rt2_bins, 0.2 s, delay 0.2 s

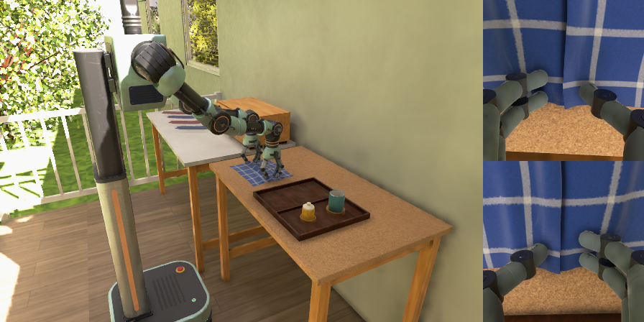R 585 -100 22, 0 0 -100, 100 0 0, 30, tips 0 -24 145, 12 23 146, -12 23 146. L 583 103 22, 0 0 -100, -100 1 0, 30, tips 0 24 145, 12 -23 146, -12 -23 146. Base. Camera -135 -1265 677, 40 83 -39, 90 -44 -2

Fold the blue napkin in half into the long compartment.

0 128 128 128 128 128 128 163 128 128 128 128 128 128 128 128 128 128 128 128 128 128 128 163 128 128 128 128 128 128 128 128 128 128 128 128
